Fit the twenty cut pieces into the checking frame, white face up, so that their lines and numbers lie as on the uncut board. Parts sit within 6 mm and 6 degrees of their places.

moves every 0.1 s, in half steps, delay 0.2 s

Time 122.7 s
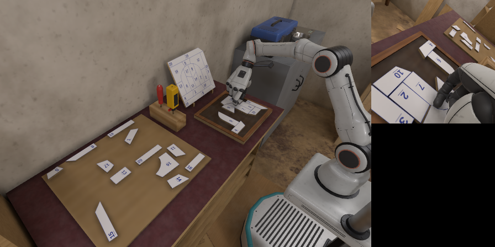C542 R577680494501600502442502419022t525536655i524595656m509564589r486561579l469560572e636590433

Ri499503501
hold
Ri499503501
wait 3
R495484492r501500500l499500500
R483468481500504500500
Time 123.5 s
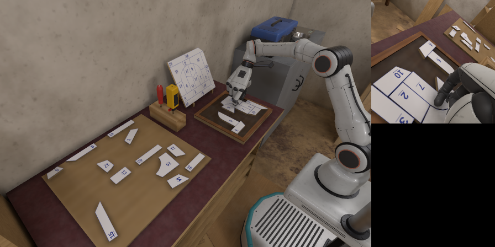C542 R577680494501600502442502419026t525534655i524599656m509564589r486561579l469560572e636590433

R465454457502516500500t499500500m500499505r501498503l501498503
R448452438500530500500m500498510r499499505
R437452425500536500500i500499499m500497511r499496507l502497507
R435460423500536500500m500500508r499498509l501499504
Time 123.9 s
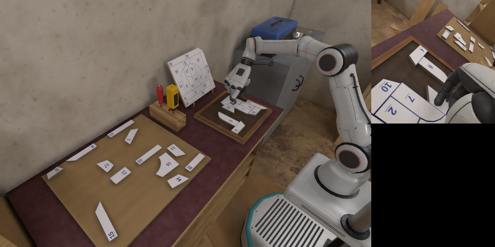C542 R572673488501600502435502424027t525534655i523600657m509563592r487559581l468558574e637586429

R434466421500536502500t499500500m500500506l502497505
R434468421500536502500r500501505l501498504
R434472421500538502500m500500503r500500503
R432474419502538502500r500500502l500500502
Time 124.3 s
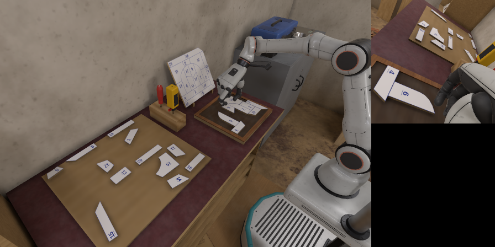C542 R558665471503600501417503444026t524534655i523599656m509562604r486557591l470555581e639576414

R432476419502536502500l500501502
R432476417500536504500
R434480419500536504500
R434482419502536504500
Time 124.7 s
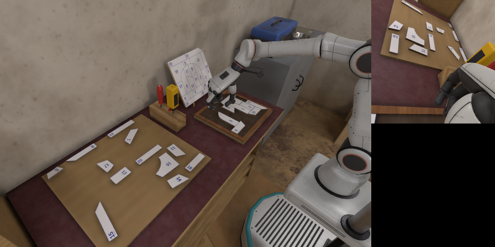C542 R543660454503600501405503469026t523534655i523599656m509562605r486557593l470555584e642570400

R439484425502534502500
R443486428502532502500
R447490432502530504500
R449492434500528504500
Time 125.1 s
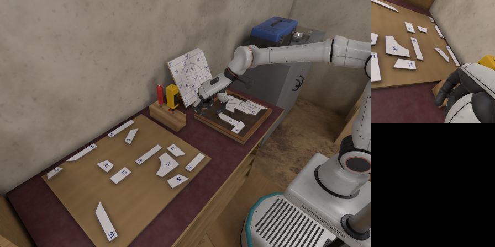C542 R529657437503600500400503495026t523534655i523599656m509562605r486557593l470555584e644568391

R452494438500526502500
R454496441502526502500
R458498439502526502500
R458498439500524502500
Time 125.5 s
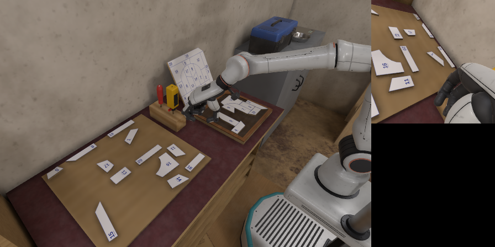C542 R517655423502600499401502516026t523534655i523599656m509562605r486557593l470555584e644567386

R458500439500524502500
R459504435500528502500
R459510427502530502500
R460514421502532502500
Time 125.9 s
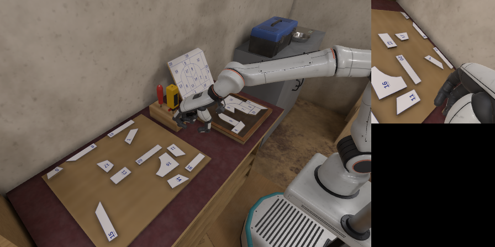C542 R508655409501600499406501535026t523534655i523599656m509562605r486557593l470555584e640568383

R462520413500534502500
R465526407500536502500
R471538406500536500500
R479548408502536500500
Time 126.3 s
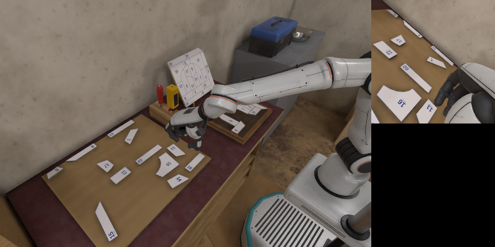C542 R499659391500600498418501557026t523534655i523599656m509562605r486557593l470555584e632571379

R488562419502536502500
R495570433500534502500
R499564458498524500500
R499548480500512500500
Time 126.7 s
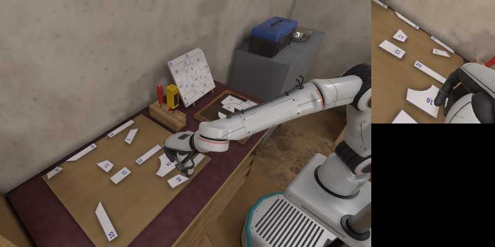C542 R495671372499600499436500577026t523534655i523599656m509562605r486557593l470555584e620577370

R502524496500504500500
hold
hold
hold
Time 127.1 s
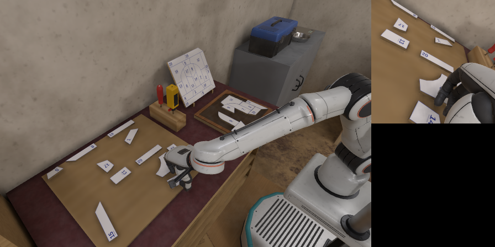C542 R494680368499600499444500583026t523534655i523599656m509562605r486557594l470555584e613581366

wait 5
R502504502498502502500
R502510502
R504514502
R504512500
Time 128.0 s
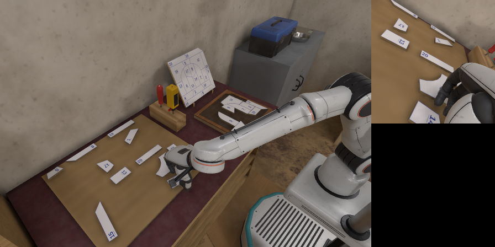C542 R494680368499600499444500583026t523534655i523599656m509562605r486557593l470555584e613581366

R502506500
hold
hold
Rt500504499i500497500
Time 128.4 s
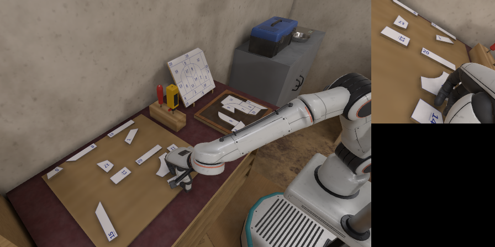C542 R495683368498600498444501583026t523534655i523599656m509562605r486557594l470555584e613581366

Rt501506499i501492500
Ri501490501
Ri501495500
Rt500500499i500498499
Rt500505498i501495497m500500497r500500497l501500498
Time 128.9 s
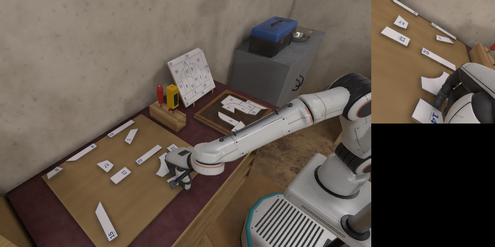C542 R494683368498600498444501583018t524538654i524594657m509562605r486557594l470555584e613581366

Rt500510497i501491495m500499495r500500496l501501496
Rt501511496i502489495r500500496
Rt501513496i502487495m500500495r500500496l501501496
Rm500500495r500500496l501501497
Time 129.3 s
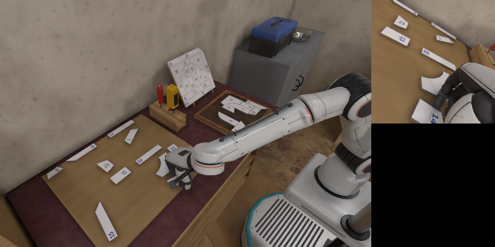C542 R494683368498600498444501583018t524537655i524593656m509561602r486557590l470556581e613581366

Rm500500496r500501496l501501497
Rm500500496r500501496l500501497
Rm500500496r500501496l500501497
R502498502m500500496r500501496l500501497
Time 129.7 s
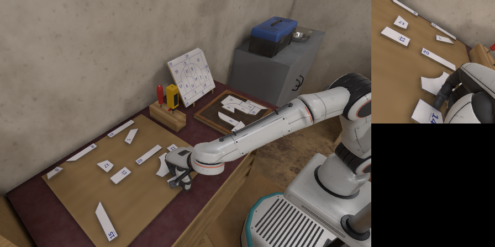C542 R494683368498600498444501583018t524537655i524592657m509561596r486558585l470557577e613581366

R500482504m500501496l500501497
R495460508500498500500r499502498
R486434525500486500500
R477422544498472500500t501514495i502488495m500502499r499502498
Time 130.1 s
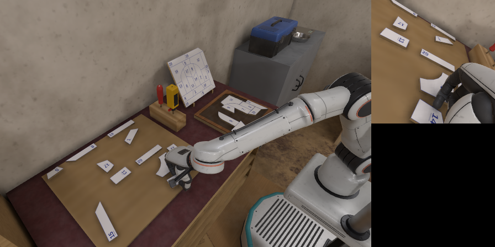C542 R494680368498600498444501583019t524537655i524592657m509562590r486559581l469559573e613581366

R471420564498464500500
R476430576500462500500
R490442587500462500500
R505450595498462502500
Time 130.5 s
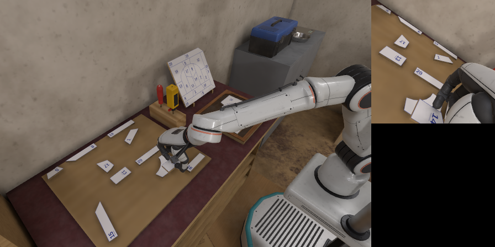C542 R489665379500600498428501569019t524537655i524592657m509564589r485560580l469559572e617578372

R527462592498464502500
R546470590500464502500
R558480578500466502500
R563486569498468502500
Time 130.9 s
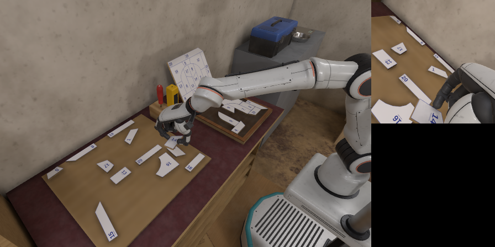C542 R491656398501600498411502546020t524537655i524592657m509564589r485560580l469559572e623574380

R564494559498472500500
R564498555500472500500
R563500551500472500500
R565502549498472500500
